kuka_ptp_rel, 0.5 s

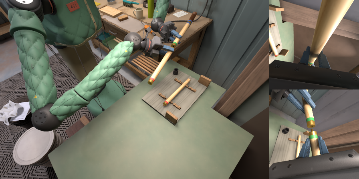R joints 51 40 -62 126 25 -55 153, 732 11 293, 70 57 -44, 53 0 85, 25. L joints 96 53 -128 127 -41 -54 -144, 736 133 293, 87 -50 0, 1 1 100, 26. Torso joints 757. Camera 909 -563 752, -37 48 -80, 85 51 -9

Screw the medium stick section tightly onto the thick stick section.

R: PTP_REL {A1 0.71, A2 -1.22, A3 -0.42, A4 -0.22, A5 0.26, A6 -1.39, A7 -0.81}
R: GRIP(0.3)
L: GRIP(0.3)
